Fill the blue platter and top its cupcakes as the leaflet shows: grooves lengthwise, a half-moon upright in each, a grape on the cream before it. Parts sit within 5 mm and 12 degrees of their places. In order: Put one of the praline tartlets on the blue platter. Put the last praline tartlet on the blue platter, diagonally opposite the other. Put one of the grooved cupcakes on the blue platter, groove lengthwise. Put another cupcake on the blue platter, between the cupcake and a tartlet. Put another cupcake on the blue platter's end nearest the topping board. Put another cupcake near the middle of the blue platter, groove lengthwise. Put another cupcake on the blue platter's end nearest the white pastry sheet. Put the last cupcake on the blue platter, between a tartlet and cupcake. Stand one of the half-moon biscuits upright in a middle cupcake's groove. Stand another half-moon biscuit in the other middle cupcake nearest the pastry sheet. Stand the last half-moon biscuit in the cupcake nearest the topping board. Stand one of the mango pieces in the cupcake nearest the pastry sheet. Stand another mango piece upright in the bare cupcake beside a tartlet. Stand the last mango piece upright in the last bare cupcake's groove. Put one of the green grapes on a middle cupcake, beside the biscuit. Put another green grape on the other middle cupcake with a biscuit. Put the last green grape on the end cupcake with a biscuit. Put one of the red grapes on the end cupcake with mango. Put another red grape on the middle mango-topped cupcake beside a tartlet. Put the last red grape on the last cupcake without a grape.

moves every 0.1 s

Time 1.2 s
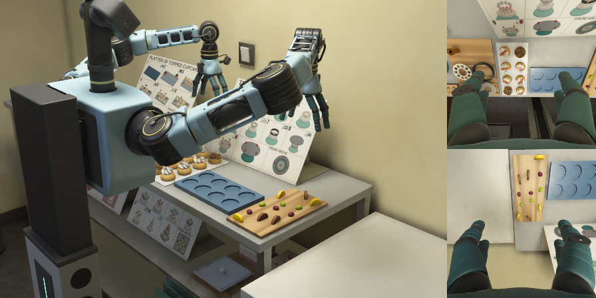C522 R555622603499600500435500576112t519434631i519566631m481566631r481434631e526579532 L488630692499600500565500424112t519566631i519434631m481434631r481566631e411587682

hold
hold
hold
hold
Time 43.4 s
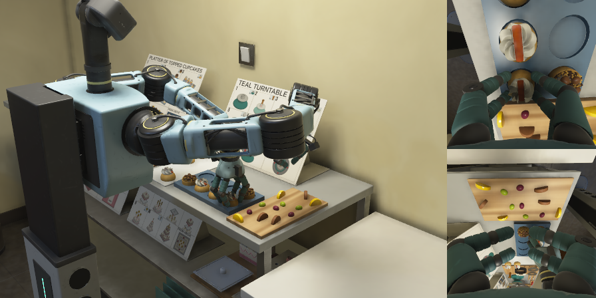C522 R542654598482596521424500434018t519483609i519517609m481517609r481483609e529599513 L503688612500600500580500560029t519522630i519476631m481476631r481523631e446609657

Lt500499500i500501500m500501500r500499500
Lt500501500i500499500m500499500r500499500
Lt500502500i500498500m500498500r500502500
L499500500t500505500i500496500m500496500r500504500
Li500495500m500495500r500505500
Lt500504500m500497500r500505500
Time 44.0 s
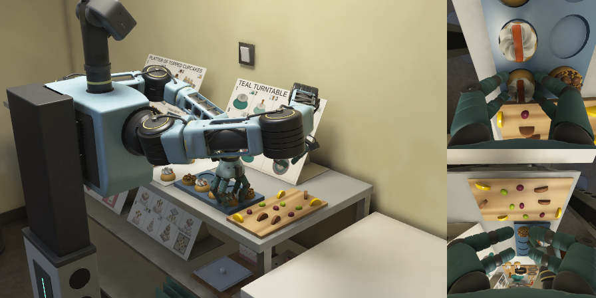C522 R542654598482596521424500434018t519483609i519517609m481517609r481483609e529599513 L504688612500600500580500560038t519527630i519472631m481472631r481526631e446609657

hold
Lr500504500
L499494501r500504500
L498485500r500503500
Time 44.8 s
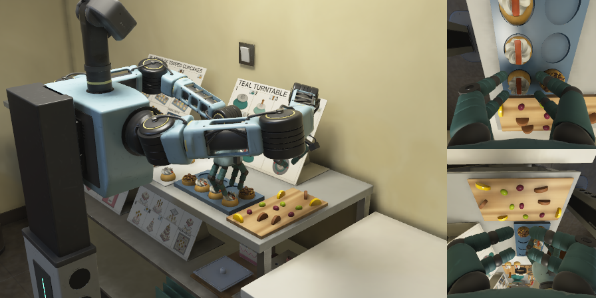C522 R542654598482596521424500434018t519483609i519517609m481517609r481483609e529599513 L501679617501600500576499565042t519529630i519471631m481471631r481530631e443604661

L470492566500475500500e460487544
L465498576500471501500e453488545
L463499580500469501500
L463500582500468501500
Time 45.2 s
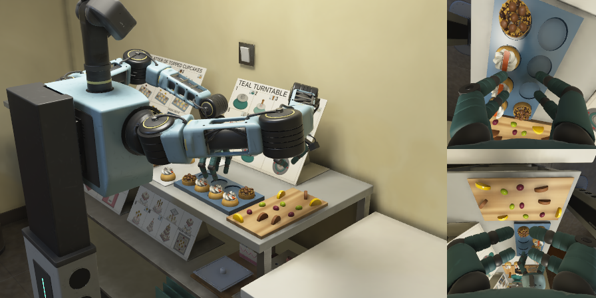C522 R541654598482596521424500434018t519483609i519517609m481517609r481483609e529599513 L491678642501600500551500586042t519529630i519471631m481471631r481530631e429600675

L462500582500468501500
L463500582500467501500
L462500583500468501500
L462500583500468501500
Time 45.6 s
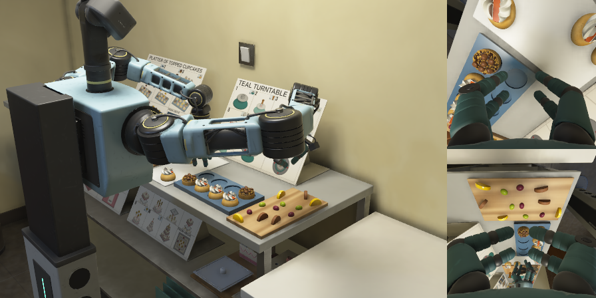C522 R541654598482596521424500434018t519483609i519517609m481517609r481483609e529599513 L480677669501600499517501599042t519529630i519471631m481471631r481530631e410599686

L463500582501468501500
L464501578501469501500
L469501567501474500500e471501505
L476503549501481500500e483502503
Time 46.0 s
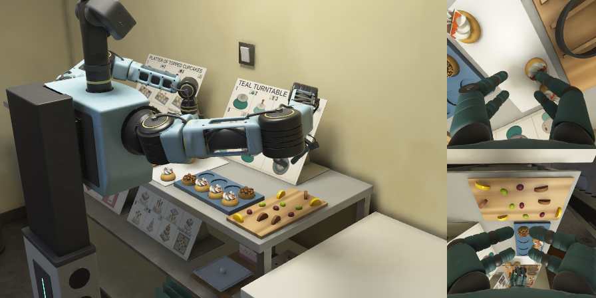C522 R541654598482596521424500434018t519483609i519517609m481517609r481483609e529599513 L469678693501600499484501599042t519529630i519471631m481471631r481530631e396601689

L485503530501488500500
hold
L497501505
hold
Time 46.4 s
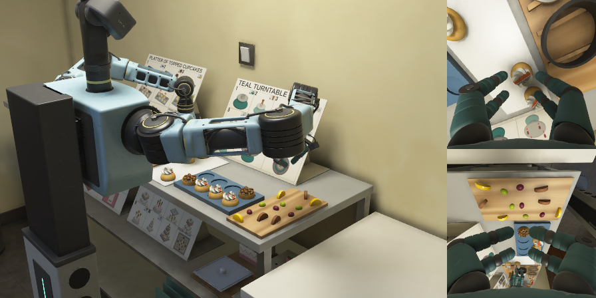C522 R541654598482596521424500434018t519483609i519517609m481517609r481483609e529599513 L467679699500600500477500597042t519529630i519471631m481471631r481530631e393601690

L499500500
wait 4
L499500498
hold
hold
hold
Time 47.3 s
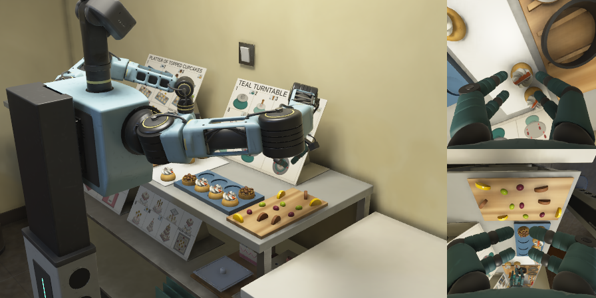C522 R541654598482596521424500434018t519483609i519517609m481517609r481483609e529599513 L466679698500600500477500597042t519529630i519471631m481471631r481530631e393601690

L499508500t500503500i500498500m500498500r500502500
L499516500
L499522500
L499524499
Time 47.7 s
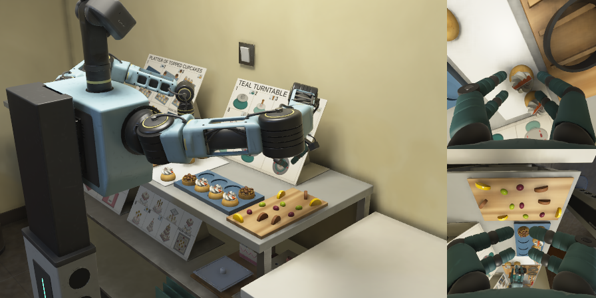C522 R541654598482596521424500434018t519483609i519517609m481517609r481483609e529599513 L466684699500600500477500597046t519532630i519469631m481469631r481531631e394603690

L499520499
L499515499
hold
hold
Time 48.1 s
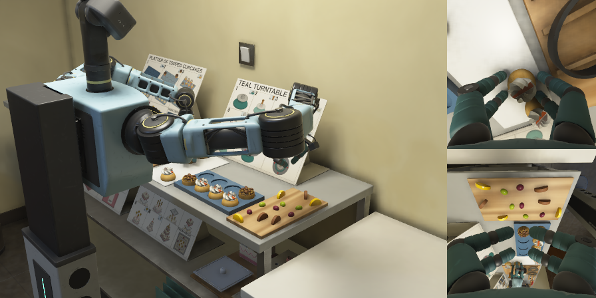C522 R541654598482596521424500434018t519483609i519517609m481517609r481483609e529599513 L466689698500600500477500597046t519532630i519469631m481469631r481531631e395605690

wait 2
Lt500490500i500505500m500504500r500490500
hold
Lt500496500m500504500r500495500
Lt500497500i500505500m500504500r500496500
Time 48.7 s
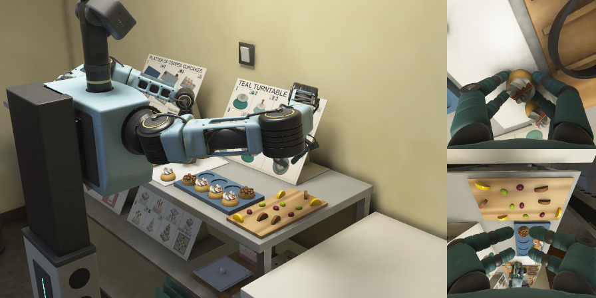C522 R541654598482596521424500434018t519483609i519517609m481517609r481483609e529599513 L466689698500600500477500597034t519524631i519473631m481473631r481524631e395605690

Lm500504500r500498500
Li500504500m500504500r500499500
Lt500499500r500496499
Lr500495499
L500495499i500503499
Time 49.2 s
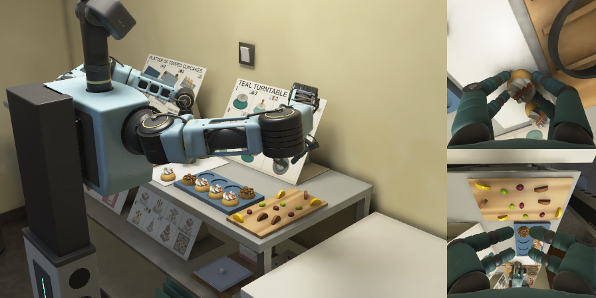C522 R541654598482596521424500434018t519483609i519517609m481517609r481483609e529599513 L466689698500600500477500597032t519523631i519475631m481474631r481523631e395605690

L501487496r500496499
L507482486500501500500
L515482471500503500500
L525487454500505500500
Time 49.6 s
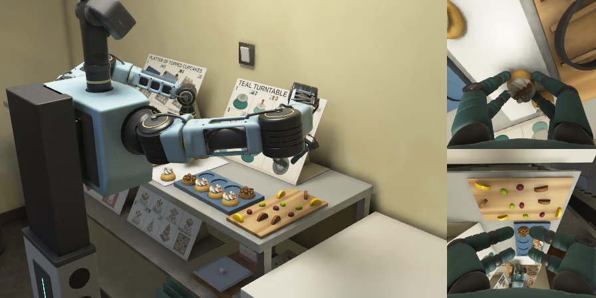C522 R541654598482596521424500434018t519483609i519517609m481517609r481483609e529599513 L470684693500600500478500598031t519523631i519476631m481474631r481522631e396603690

L534493440500506500500r500497499e537495492
L539497431500507500500e548494487
L541499426500507500500e553498483
L541499426500507500500e554501479
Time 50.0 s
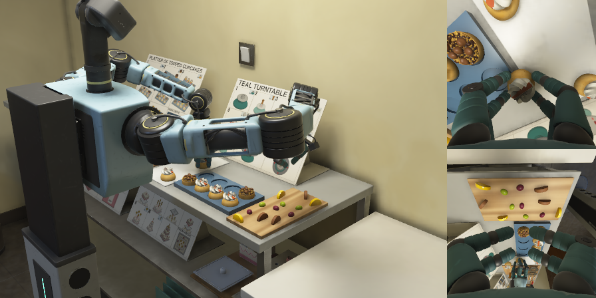C522 R542654598482596521424500434018t519483609i519517609m481517609r481483609e529599513 L482683671500600501486499599031t519523631i519476631m481475631r481522631e410601686

L540499427499507500500e553502475
L535499436499506500500
L527499450499505499500
L517499468
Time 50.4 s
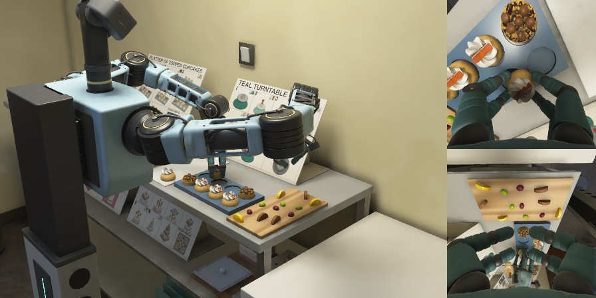C522 R542654598482596521424500434018t519483609i519517609m481517609r481483609e529599513 L494683651499600501492499600030t519523631i519476631m481475631r481522631e426602678

hold
L502499494500501499500
Lt500498500i500501500r500498500
hold
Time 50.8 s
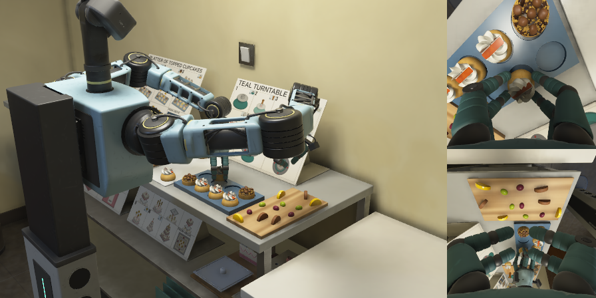C522 R541654598482596521424500434018t519483609i519517609m481517609r481483609e529599513 L495683648500600500494500600030t519523631i519476631m481475631r481522631e428602676

hold
Lm500503499
L498500500t500499499i500502499
L498502501499501500500
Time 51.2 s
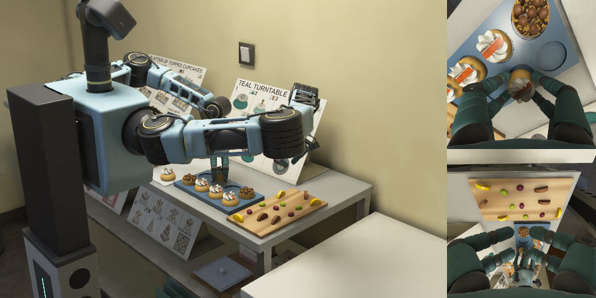C522 R542654598482596521424500434018t519483609i519517609m481517609r481483609e529599513 L495683648500600500494500600030t519522631i519476631m481475631r481522631e428602676

L497507501500503500500
L498510501500504500500i500502500
L498513501
L499511501500502500500
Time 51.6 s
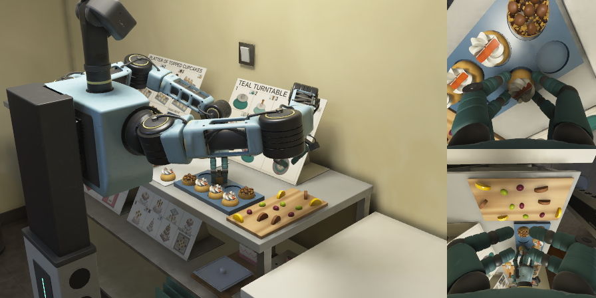C522 R542654598482596521424500434018t519483609i519517609m481517609r481483609e529599513 L495686649500600500497500600030t519522630i519476631m481475631r481522631e429604676

L498509500
L498506500
hold
Lm500502500
hold
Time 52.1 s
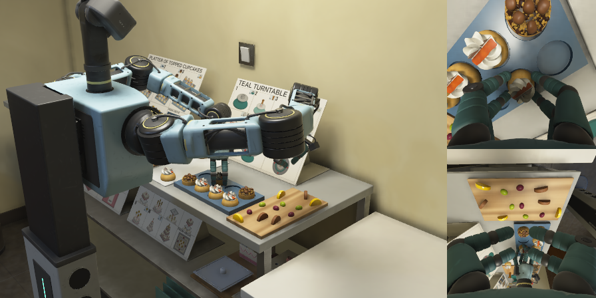C522 R541654598482596521424500434018t519483609i519517609m481517609r481483609e529599513 L495688649500600500498500600029t519522630i519476631m481476631r481522631e429605676

hold
Li500501500m500501500r500499500
Lt500501500i500501500m500500499r500501500
Lt500502500i500498500m500498500r500502500
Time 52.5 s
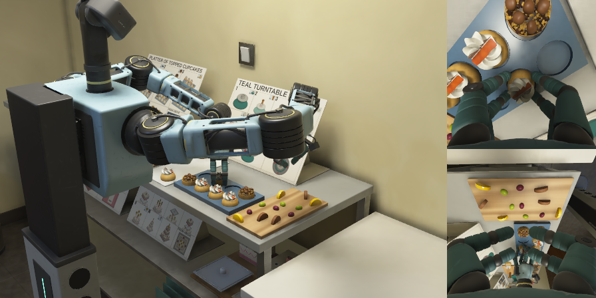C522 R542654598482596521424500434018t519483609i519517609m481517609r481483609e529599513 L495688649500600500498500600030t519522630i519476631m481475631r481522631e429605676

Lt500505500i500496500m500496500r500505500
Li500495500m500496500r500505500
Lm500496500
Li500496500r500504500
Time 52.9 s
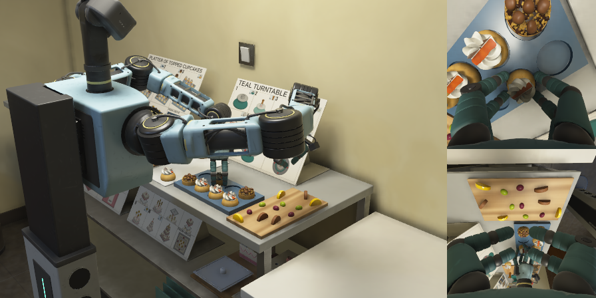C522 R542654598482596521424500434018t519483609i519517609m481517609r481483609e529599513 L495688649500600500498500600038t519527630i519473631m481471631r481526631e429605676

Lm500498500
L498495500i500497500m500498500
L498485500
L498475504t500501500i500499500m500501500r500503500
L496467511500502500500i500501500r500502500
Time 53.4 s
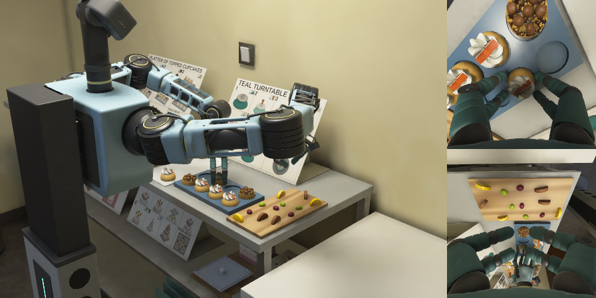C522 R542654598482596521424500434018t519483609i519517609m481517609r481483609e529599513 L495685649500600500498500600041t519527630i519470631m481469631r481529631e428603676

L492470527500504500500t500502501
L486480548500506500500
L482491568500508500500
L478497580500510500500
